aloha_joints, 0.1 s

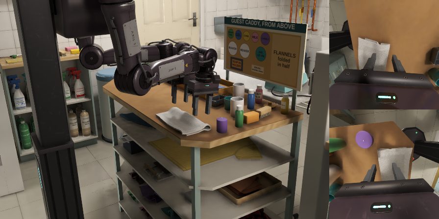R joints 5 -1 -24 89 17 -99 -83, 430 -85 65, -10 -1 -100, -100 0 10, 46. L joints 4 -3 -20 88 6 -98 -75, 435 87 64, -10 0 -100, 100 0 -10, 46. Torso joints 930. Base. Camera -251 -1125 528, 42 84 -34, 89 -46 -4
[0.073, -0.049, -0.345, 1.539, 0.096, -1.710, -1.316, 0.42, 0.079, -0.023, -0.424, 1.545, 0.305, -1.720, -1.453, 0.42, 0.930, 0.000, 0.000, 0.000]

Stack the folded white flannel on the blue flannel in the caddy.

[0.095, -0.061, -0.340, 1.476, 0.096, -1.673, -1.311, 0.42, 0.090, -0.043, -0.390, 1.491, 0.287, -1.677, -1.476, 0.42, 0.930, 0.000, 0.000, 0.000]
